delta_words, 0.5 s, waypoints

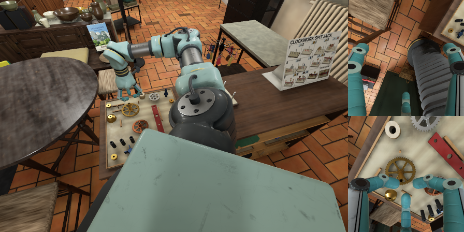R -226 536 527, 0 100 0, 44 0 -90, 28, tips 0 -22 133, 19 11 133, -19 11 133. L -456 277 20, 0 100 0, 32 0 95, 142, tips 0 82 147, 71 -41 147, -71 -41 147. Base. Head -71 53. Camera 652, 0 80 60, 100 0 0

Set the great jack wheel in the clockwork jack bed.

R left 26 down 28 near 5 tipaway 0t500500500i500500500m500500500 L right 1 tipaway 0 B500500500
